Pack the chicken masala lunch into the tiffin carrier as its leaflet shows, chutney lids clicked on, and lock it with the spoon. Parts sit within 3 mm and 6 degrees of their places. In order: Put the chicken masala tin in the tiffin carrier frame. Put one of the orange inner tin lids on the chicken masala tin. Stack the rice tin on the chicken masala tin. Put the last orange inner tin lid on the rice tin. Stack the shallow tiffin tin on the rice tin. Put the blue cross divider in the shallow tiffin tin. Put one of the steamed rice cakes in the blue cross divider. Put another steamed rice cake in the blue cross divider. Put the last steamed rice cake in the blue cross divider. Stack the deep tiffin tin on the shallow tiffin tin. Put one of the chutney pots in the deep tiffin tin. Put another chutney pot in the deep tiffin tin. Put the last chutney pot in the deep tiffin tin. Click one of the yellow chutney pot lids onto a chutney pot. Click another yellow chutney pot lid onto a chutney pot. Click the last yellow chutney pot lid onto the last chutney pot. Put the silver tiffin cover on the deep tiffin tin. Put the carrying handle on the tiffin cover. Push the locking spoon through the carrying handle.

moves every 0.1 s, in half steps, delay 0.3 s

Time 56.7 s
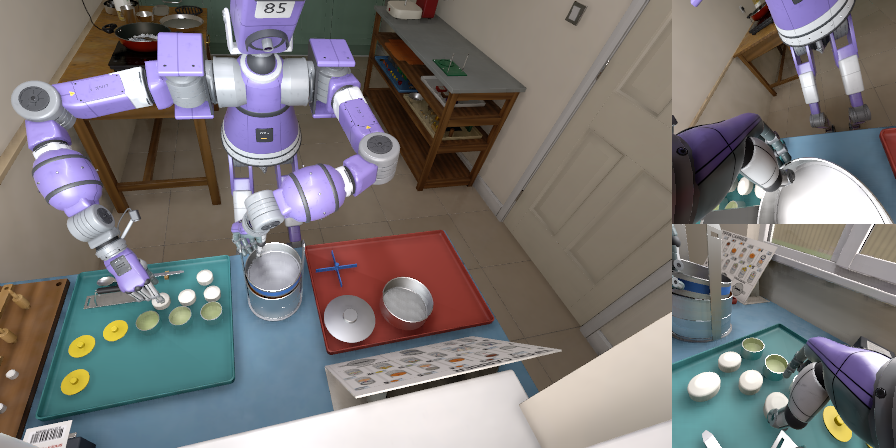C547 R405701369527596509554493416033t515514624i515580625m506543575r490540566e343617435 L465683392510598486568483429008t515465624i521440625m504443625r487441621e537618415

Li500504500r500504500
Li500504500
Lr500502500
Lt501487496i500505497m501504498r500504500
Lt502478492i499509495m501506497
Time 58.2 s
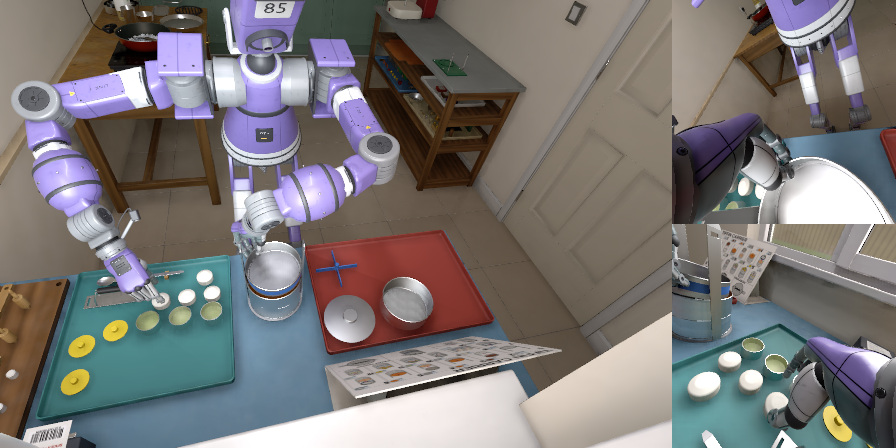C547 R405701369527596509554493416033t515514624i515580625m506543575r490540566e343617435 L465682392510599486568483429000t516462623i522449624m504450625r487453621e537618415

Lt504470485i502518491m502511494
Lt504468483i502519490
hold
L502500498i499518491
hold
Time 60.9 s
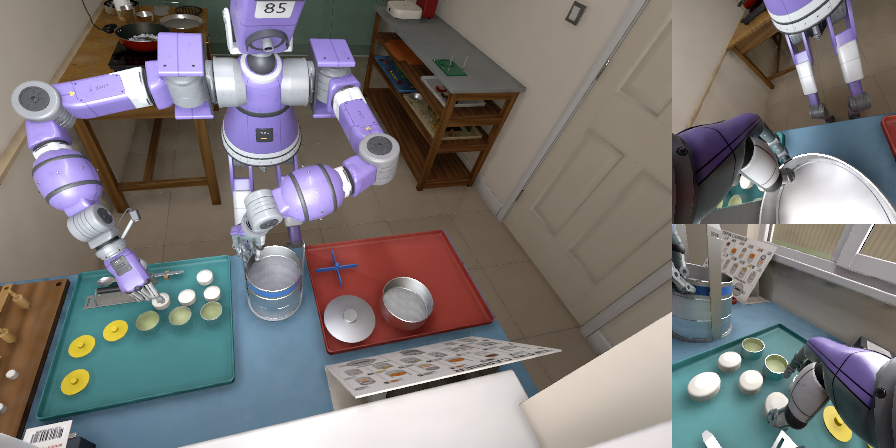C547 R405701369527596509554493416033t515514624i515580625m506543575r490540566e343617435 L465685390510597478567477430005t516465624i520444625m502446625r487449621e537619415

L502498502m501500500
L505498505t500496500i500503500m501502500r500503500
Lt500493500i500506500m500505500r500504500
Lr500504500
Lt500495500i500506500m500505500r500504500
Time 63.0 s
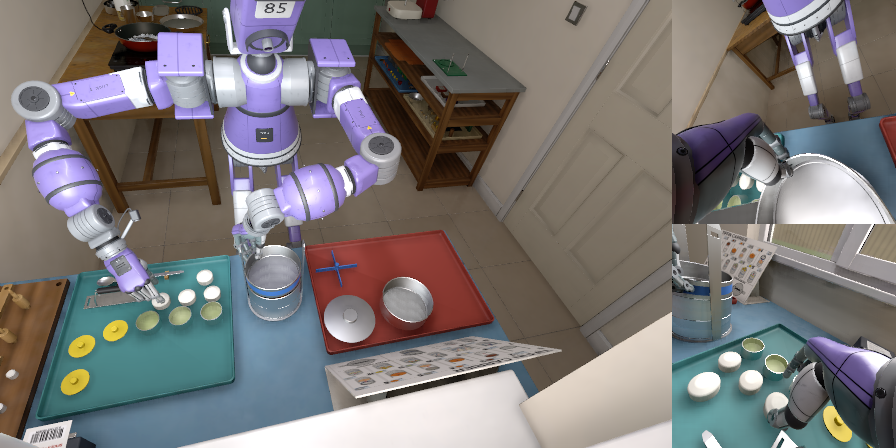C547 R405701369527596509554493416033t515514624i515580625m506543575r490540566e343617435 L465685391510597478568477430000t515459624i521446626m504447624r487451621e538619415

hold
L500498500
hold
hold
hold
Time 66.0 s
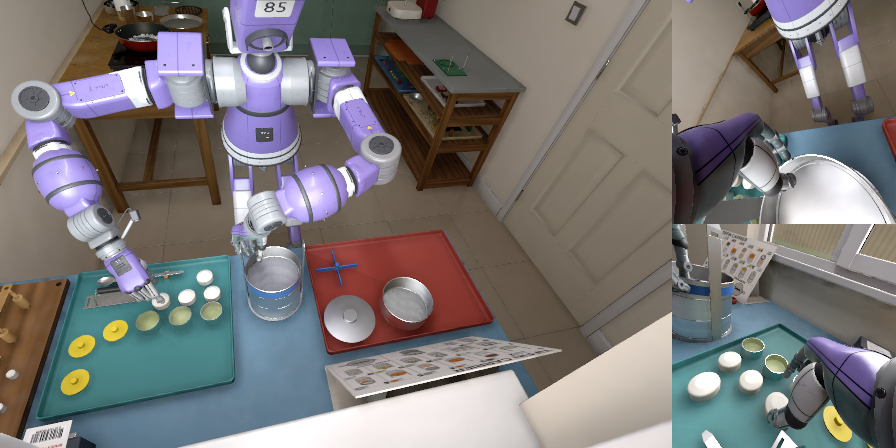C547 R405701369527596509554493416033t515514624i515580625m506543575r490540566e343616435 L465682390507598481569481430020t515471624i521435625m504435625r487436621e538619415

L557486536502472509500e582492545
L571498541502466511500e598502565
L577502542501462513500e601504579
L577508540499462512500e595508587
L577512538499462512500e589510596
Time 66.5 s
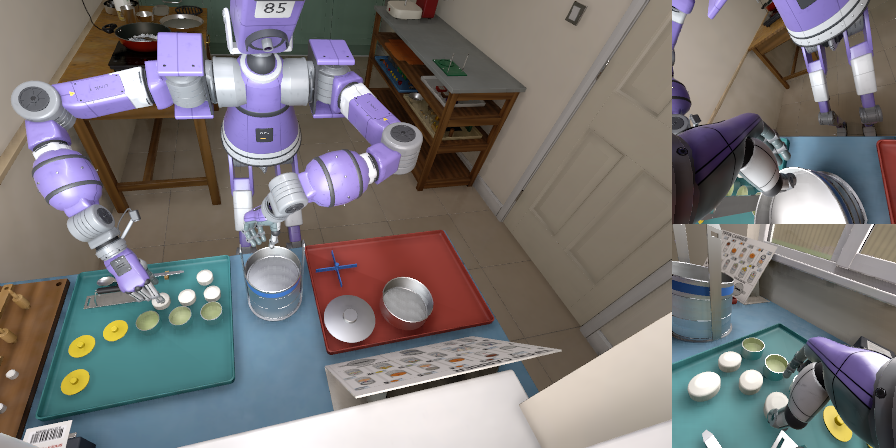C547 R405701369527596509554493416033t515514624i515580625m506543575r490540566e343617435 L474675395505598482580485442020t515471624i521435625m504435625r487435621e549614421

L574520533497462512500e578508600
L575530530497462512500
L574538525497462512500
L575544521495462511500
L571548520495462511500
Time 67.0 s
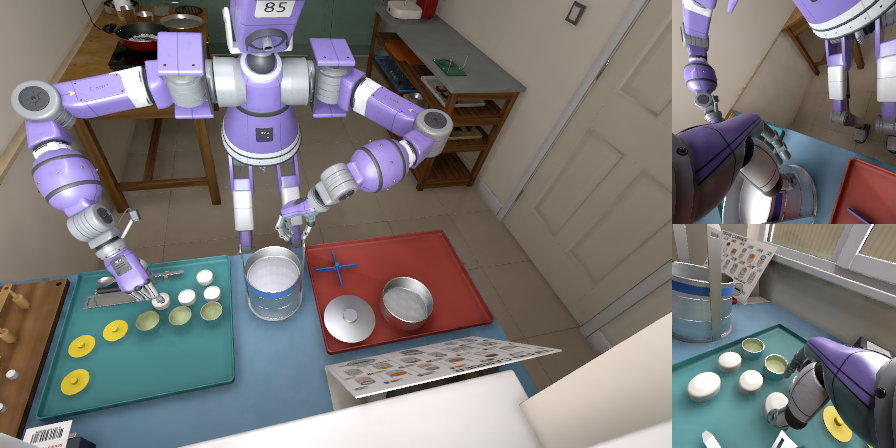C547 R405701369527596509554493416033t515514624i515580625m506543575r490540566e343616435 L492677404501598482595494469020t515471624i521435625m504435625r487435621e573616443

L572552518493460511500
L568552518491464510500
L564554517492466508500
L544550512495474505500
L527544508497482503500
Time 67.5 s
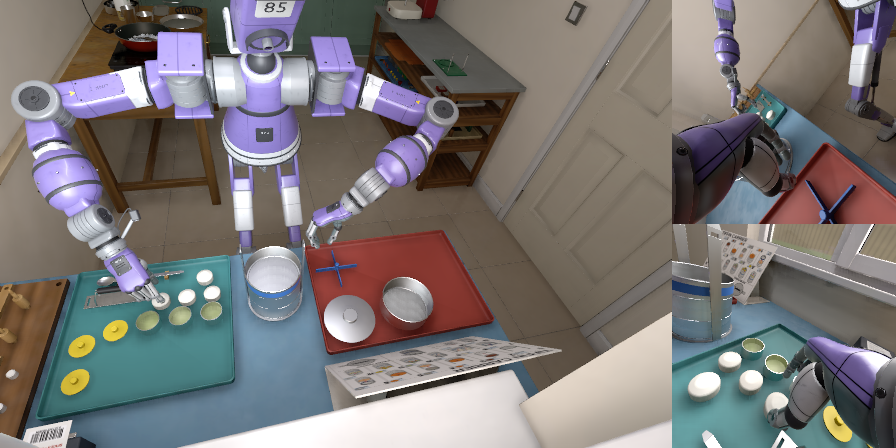C547 R405701369527596509554493416033t515514624i515580625m506543575r490540566e343616435 L512690410497597477600504507020t515471624i521435625m504435625r487435621e584620469

L512526503
hold
L500500500
hold
L498498500t500501500i500499500m500499500r500499500
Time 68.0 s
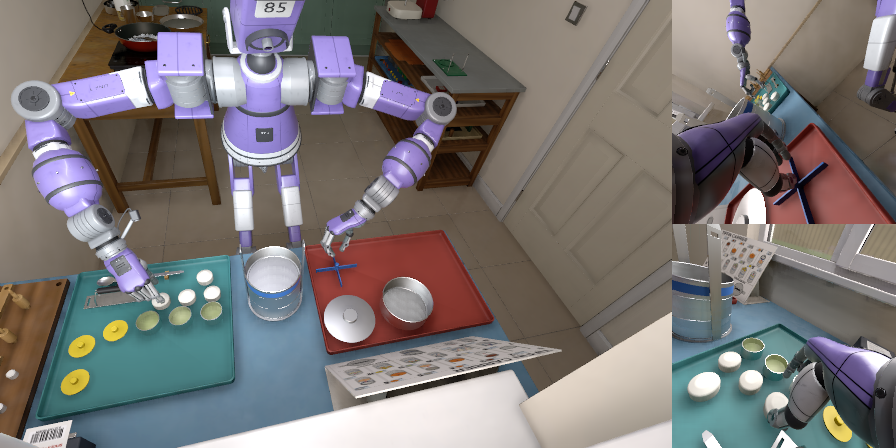C547 R405701369527596509554493416033t515514624i515580625m506543575r490540566e343616435 L521700412498596473597509523020t515471624i521435625m504435625r487435621e585621480

L487488495502508498500
L470474489505518497500e496494462
L453458483507528495500
L443450479510534494500
L437444477510538492500
L436442477508538492500
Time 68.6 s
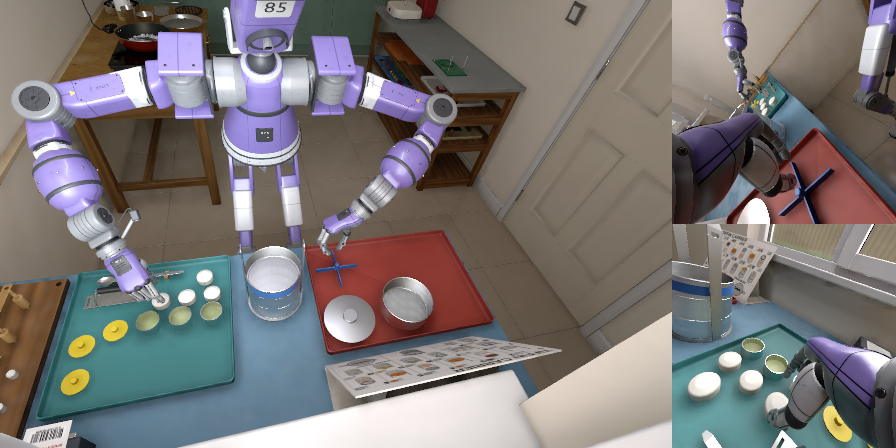C547 R405701369527596509554493416033t515514624i515580625m506543575r490540566e343617435 L518698411497597475598507517022t515471624i521434625m504435625r487435621e585621477

L436444477508538492500
L436446477508538492500
L432452474509540490500e449480400
L432462474507538489500e440478402
L433474470507538489500e431484406
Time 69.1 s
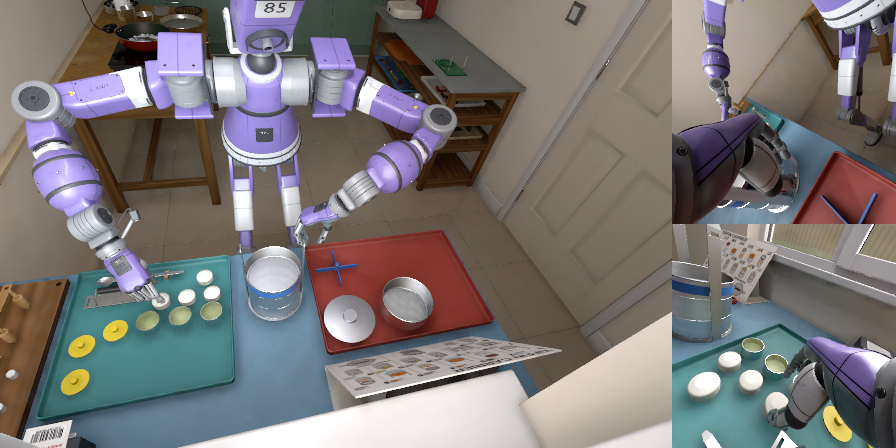C547 R405701369526596509554493416033t515514624i515580625m506543575r490540566e343617435 L502684406497598483599501486022t515472624i521434625m504435625r487434621e580619456

L431484468505538489500e420492410
L428492465505538489500e411494414
L428498467503536488500e407496423
L429500467503536488500e403496433
L435500471501534488500e402496443
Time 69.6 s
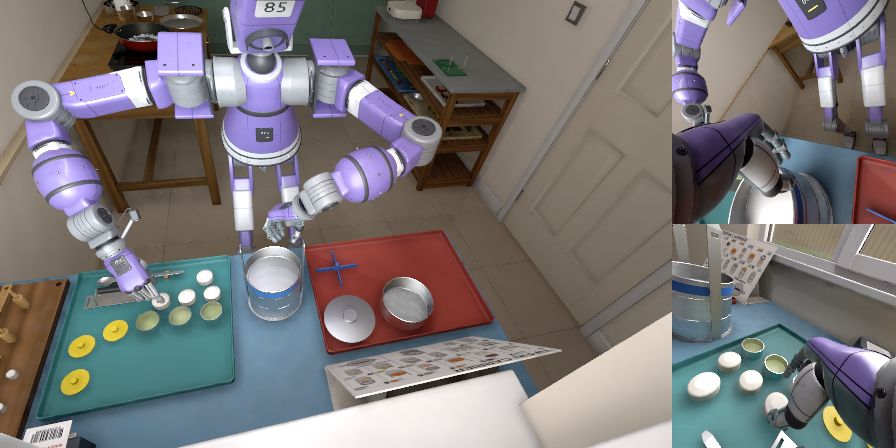C547 R405701369526596509554493416033t515514624i515580625m506543575r490540566e343616435 L483675399502599490586493450022t515472624i521434625m504435625r487434621e563615432

L450512478500528490500e419502459
L466522486499520494500e448508478
L483530494
L494530499
L500530500
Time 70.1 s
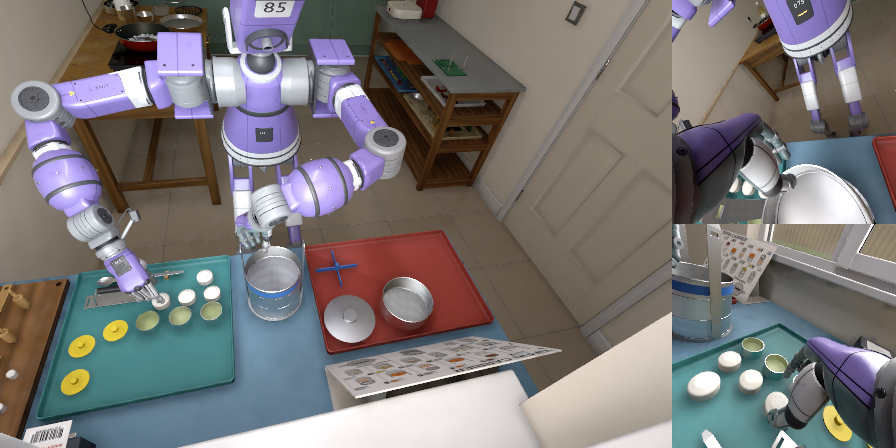C547 R405701369527596509554493416033t515514624i515580625m506543575r490540566e343616435 L468676391509599490567487427022t515472624i521434625m504435625r487434621e539615416

L500524500t500498500i500503500m500502500r500502500
L500516500t500496500i500505500m500505500r500504500
L500510500i500505500r500504500
Lt500497500i500505500m500505500r500504500
Lt500497500i500505500m500505500r500504500
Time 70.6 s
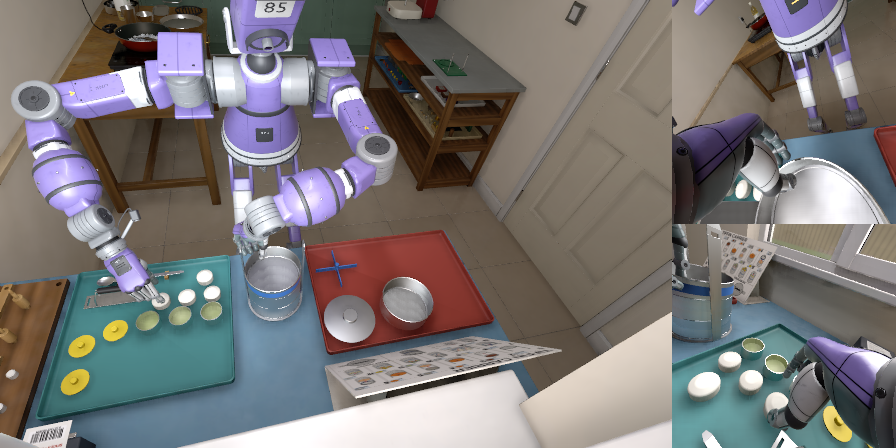C547 R405701369527596509554493416033t515514624i515580625m506543575r490540566e343616435 L467683391509599490565486426020t515471624i521436625m504436625r487435621e535619414

Li500506500m500505500r500504500
Lt499497501i500506500m500505500r500505500
Lt499497501i500506500m500505500r500505500
Lt500496500i500501499m500505500r500505500
Lt500494500i500500499r500505500
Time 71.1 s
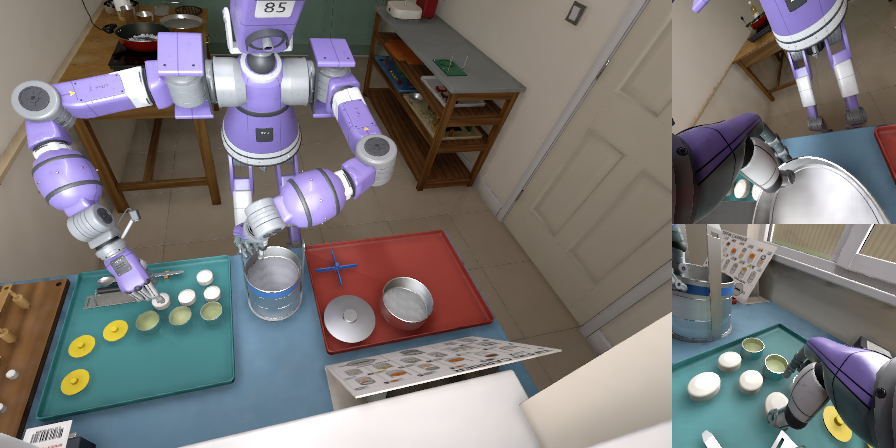C547 R405701369527596509554493416033t515514624i515580625m506543575r490540566e343616435 L467684391509599490565486426007t516466624i521444626m504444625r487442621e535619415

Lt500496499i500501499m500501499
Lt501486495i499511497m500504498r500506500
Lt503473487i498519492m500509495
L501500504t505464480i498524488m501512493
L501500506
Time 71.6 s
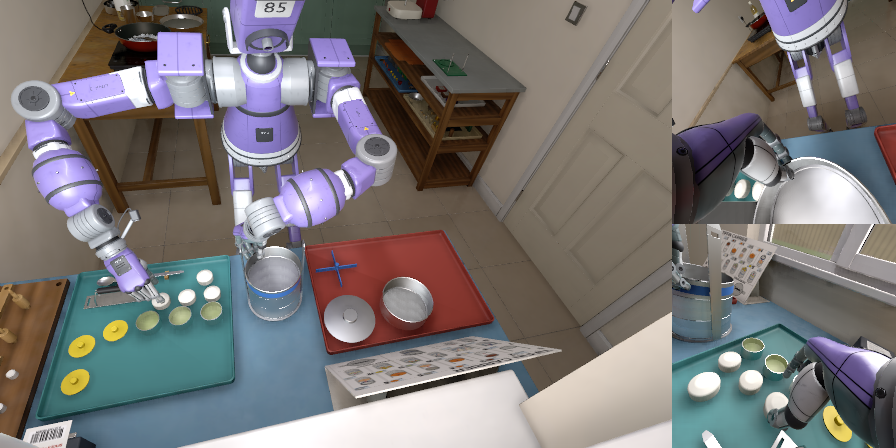C547 R405701369527596509554493416033t515514624i515580625m506543575r490540566e343616435 L467684391509599489565486426001t515462625i521446626m504447626r487449621e535619415

Lt502472487i494518492m501508496
L500500502t501491497i500506498m499503499
Lt501501500i503500500m499500500r500499500
Lt501502500i503499500m499499500r500498500
Lt500501500i502498500m499498500r500497500
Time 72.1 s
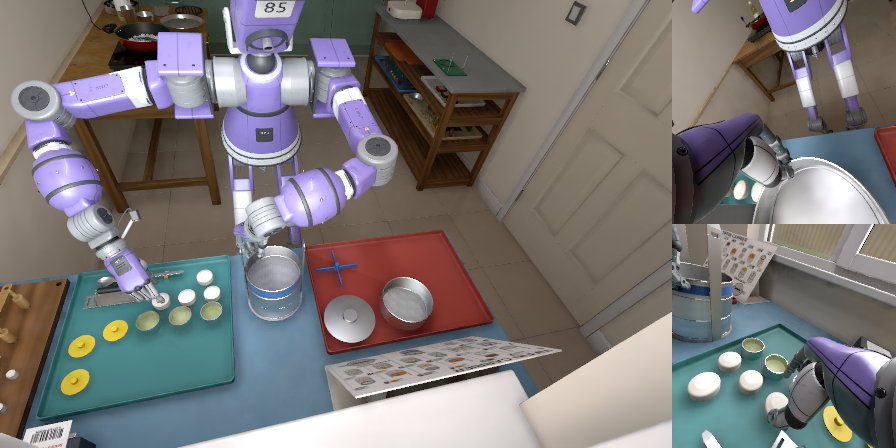C547 R405701369527596509554493416033t515514624i515580625m506543575r490540566e343616435 L467684392509599490565486426000t516461624i522448626m505448625r487453622e536619415

Lt500501500i502498500m499497500r500497500
Lt500505500i502491500m500493500r500493500
Lt499509500i499490500m500490500r500488500
Lt499507500m501492500
Lt499502499i496496499r500491500
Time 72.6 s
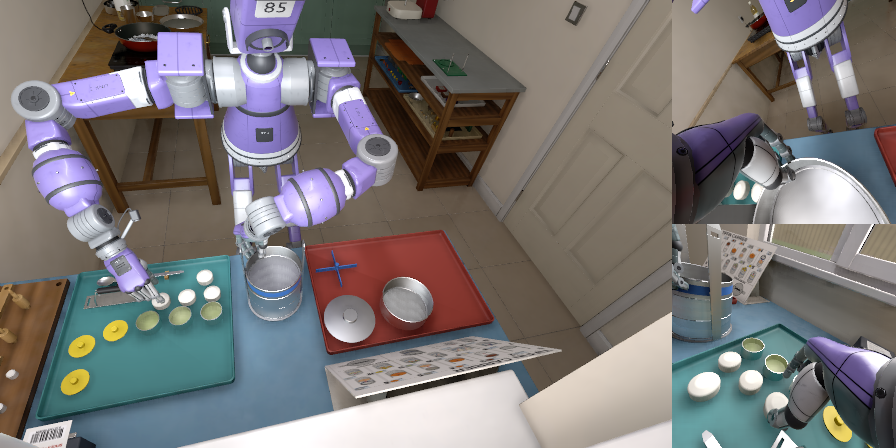C547 R405701369527596509554493416033t515514624i515580625m506543575r490540566e343616435 L467684392509599490565486426003t516464625i526446626m503446625r487450622e536619415

hold
Lt500499500i497500500m500499500
hold
hold
L500480500
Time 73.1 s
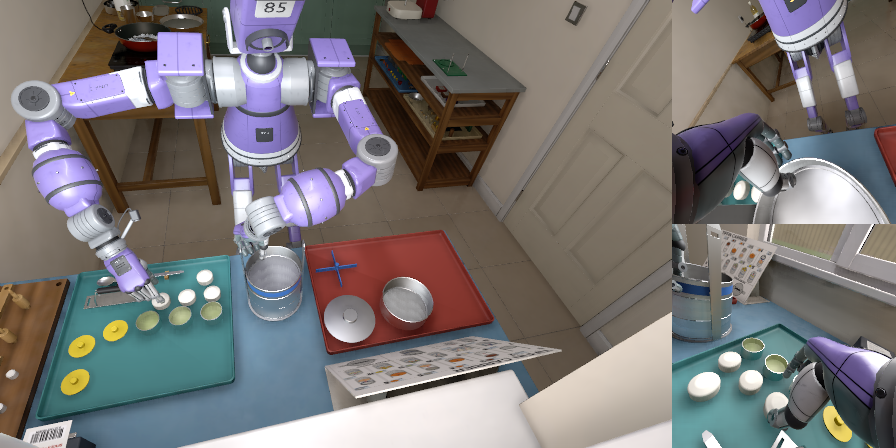C547 R405701369527596509554493416033t515514624i515580625m506543575r490540566e343616435 L467684392509599490565486426020t515470624i522435625m504436625r487436622e536619415

L500460502
L505454505500496502500e518470504
L516464512500490502500
L531478526501482506500
L545490537500474508500
L558504544500468510500
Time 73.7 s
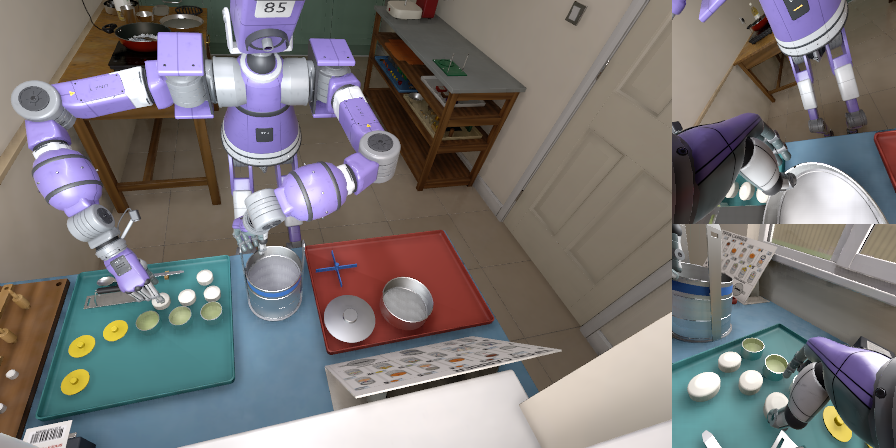C547 R405701369527596509554493416033t515514624i515580625m506543575r490540566e343616435 L467679392509599489565486426020t515471624i521436626m504436625r487435622e537616415

L564510543497464512500
L564514541497464512500e591506576
L564514535497466512500e582504580
L565520529497466512500e575506585
L566526523495464511500
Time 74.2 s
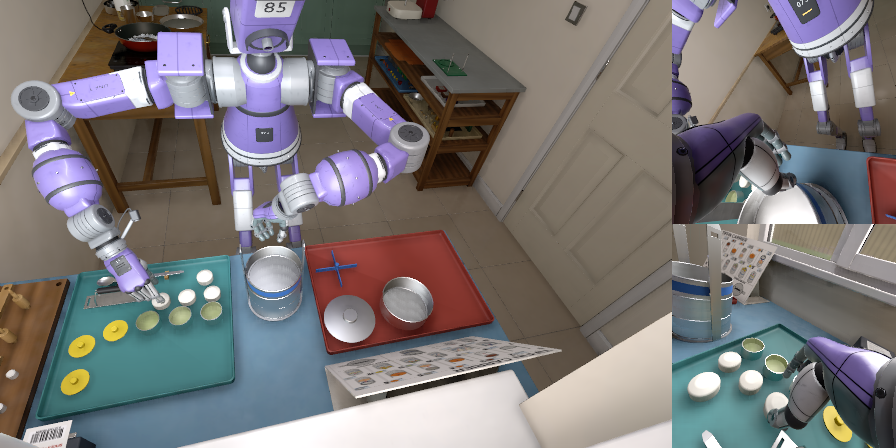C547 R405701369527596509554493416033t515514624i515580625m506543575r490540566e343616435 L479676401504599490582491444020t515471624i521436626m504436625r487435622e557616426

L565528519496464509500
L566532515494464509500
L565536513492464508500
L567538511492464508500
L567538511492464508500
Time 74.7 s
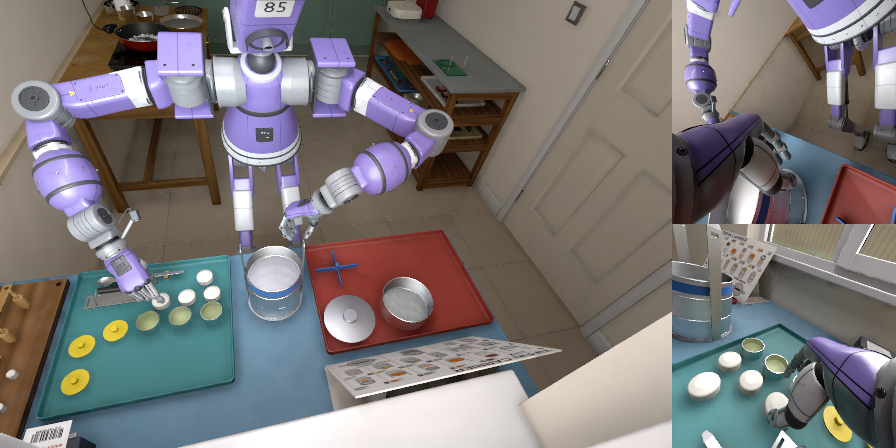C547 R405701369527596509554493416033t515514624i515580625m506543575r490540566e343616435 L493681408498599487595497470020t515471624i521436626m504436625r487435622e576618448

L565538511492464506500
L559540509492466506500
L551540510490470506500
L539542507493476505500
L524538503496484501500
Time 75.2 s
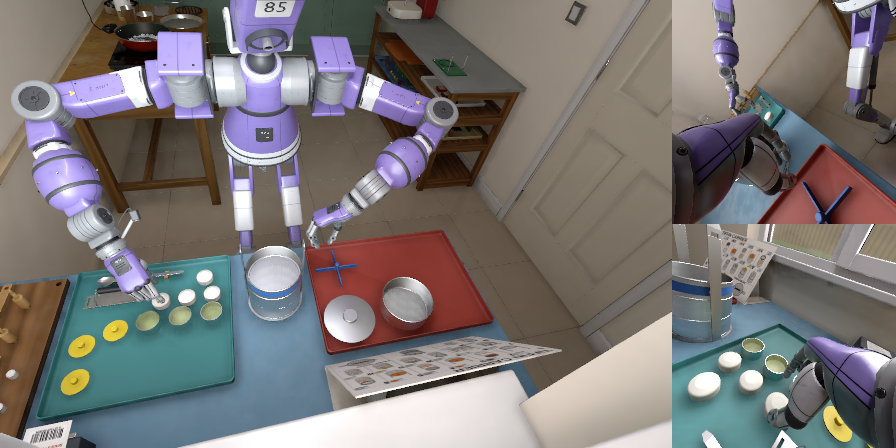C547 R405701369527596509554493416033t515514624i515580625m506543575r490540566e343616435 L512691411496598478600505505020t515471624i521436626m504436625r487435622e584620471

L510522500498492500500
hold
hold
hold
L500500500
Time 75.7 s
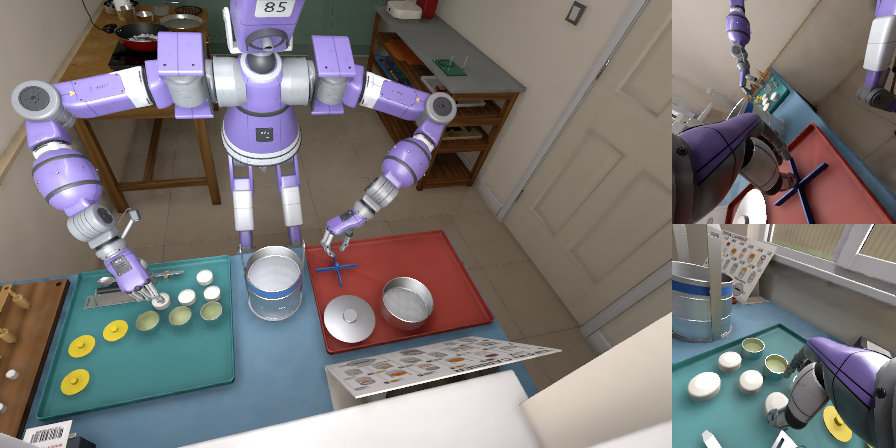C547 R405701369527596509554493416033t515514624i515580625m506543575r490540566e343616435 L520700412498596473597509523020t515471624i521436626m504436625r487435622e585621480

Lt499505501i500494501m500498501r501501500
Lt499517502i501480502m500487502r501511492
Lt500531501i502467501m501472502r502525473
Lt501534498i502467498m502466500r502522458
Lt501525496i502479496m502472498r501510460
Lt500513497r501500475
Lr501500490
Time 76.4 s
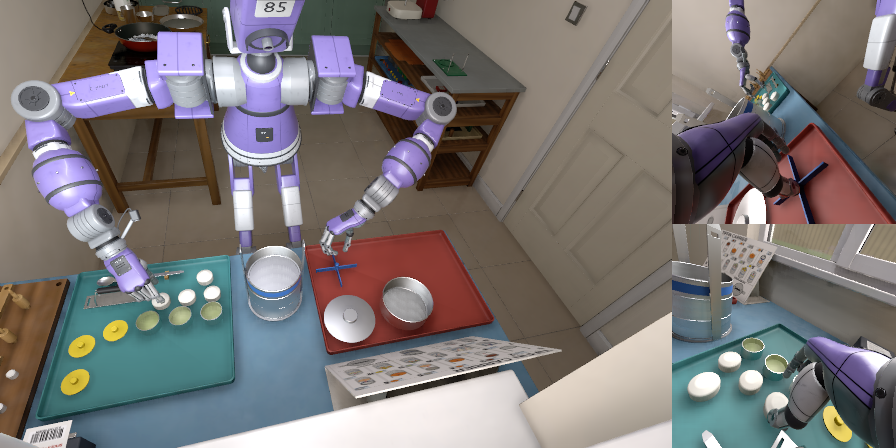C547 R405701369527596509554493416033t515514624i515580625m506543575r490540566e343616435 L520700412498596473597508523053t514487627i522416628m504422627r489449611e585621480

Lr500500494
Lt500493502i500500499m500502500r500500496
L500502500t500489502i500506500m500508500
L500504500t500489501i500508500m500511500
L500504500t500489500i500507499m500511500
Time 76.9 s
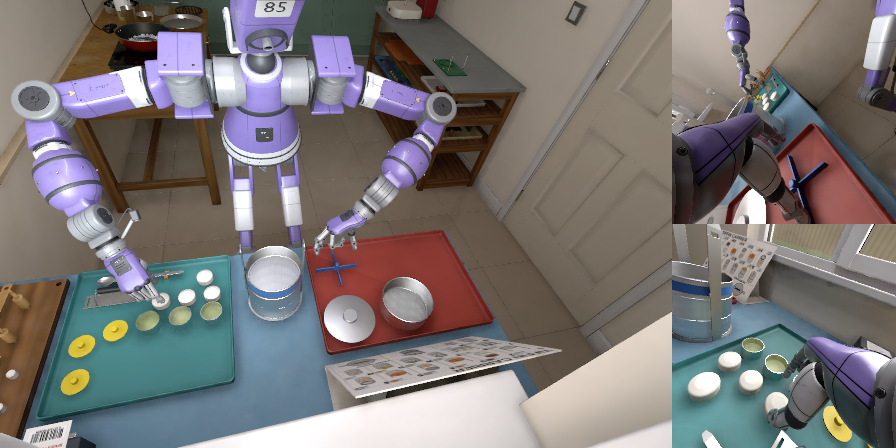C547 R405701369527596509554493416033t515514624i515580625m506543575r490540566e343616435 L520700412498596473597508523096t515512623i524399626m506394626r490460569e585621480

L500504500t500491499i500508499m500512500
L500504500t500490500i500509500m500512500
L500504500t500489500i500511500m500512500
L500504500t500489500i500511500m500512500
L500504500t500490500i500511500m500512500
